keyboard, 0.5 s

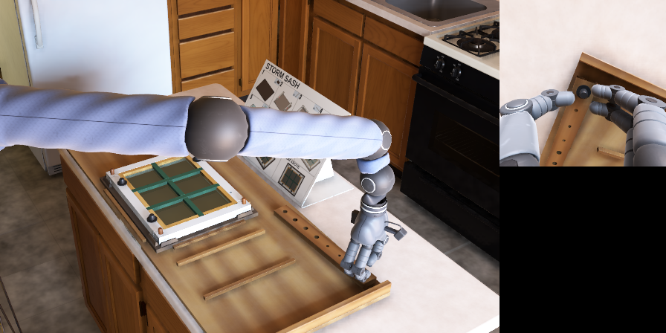R 289 1102 1248, 0 100 0, -62 0 -78, 24, tips 0 -24 159, 15 22 160, -15 22 160. Base. Camera 1150, 0 54 84, 100 -1 0

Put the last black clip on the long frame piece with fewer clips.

> f17
